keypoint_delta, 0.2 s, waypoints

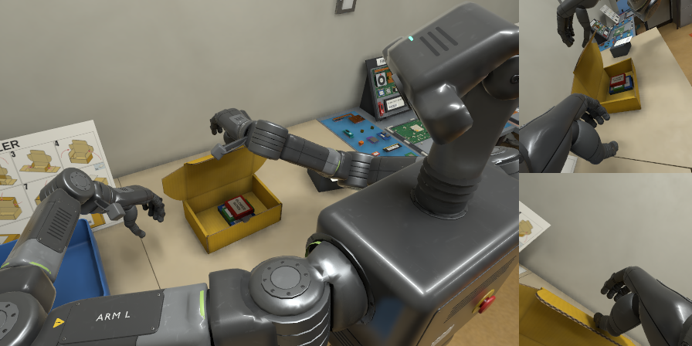R -88 525 753, -29 84 46, -45 -54 71, 34, tips 15 23 124, 21 71 125, 4 71 125, -12 72 122, -27 74 109. L -245 637 555, 16 99 0, -54 9 -84, 39, tips 15 -20 124, 21 -74 125, 4 -74 125, -12 -74 121, -27 -76 109. Base. Camera 1566, 2 65 76, 100 -2 0

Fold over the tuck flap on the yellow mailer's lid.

R519517468509505488503505496t500500500i499501500m500500500r500500500l500500500 L490492496524500504511492520t500501500i500499500m500500500r500500500l500500500 B500500500
